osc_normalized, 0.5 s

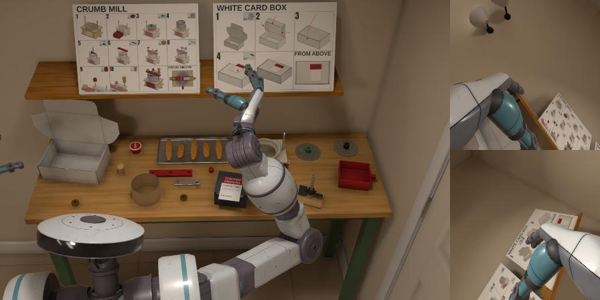R 626 -398 1400, 87 46 15, 45 -89 13, 119, tips 21 -14 152, 30 130 154, 6 130 155. L 596 300 1230, 56 -83 10, -80 -56 -19, 119, tips 21 13 152, 30 -130 154, 6 -130 154. Base. Camera -604 -189 2303, 71 -11 -69, -15 -99 1

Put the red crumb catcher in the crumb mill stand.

[0.000, 0.000, 0.000, 0.000, 0.000, 0.000, -1.00, 0.000, 0.000, 0.000, 0.000, 0.000, 0.000, 0.000, 0.000, 0.000, 0.000, 0.000, 0.000, 0.000, 0.000, 0.000, -1.00, 0.000, 0.000, 0.000, 0.000, 0.000, 0.000, 0.000, 0.000, 0.000, 0.002, -0.004, 0.000]
